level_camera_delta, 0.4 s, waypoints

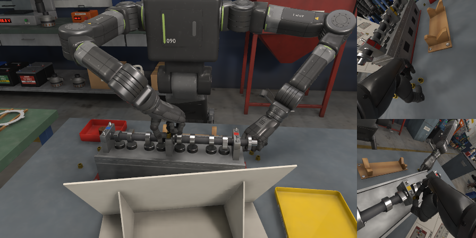R -37 420 615, -1 100 1, 90 1 44, 2, tips 18 34 106, 18 58 108, 7 44 64, -10 41 58, -21 40 52. L 250 563 736, 0 100 0, 92 0 39, 24, tips 17 -20 106, 17 -74 108, 6 -44 74, -10 -40 66, -21 -39 59. Base. Camera 582, -1 50 86, 100 2 0

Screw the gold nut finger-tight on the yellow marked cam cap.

R497500500498590499498t500507497i501492496m500501499r499501499l500501499 L500500500500500500499t500500500i500500500m499500500r500500500l500500500 B500500500
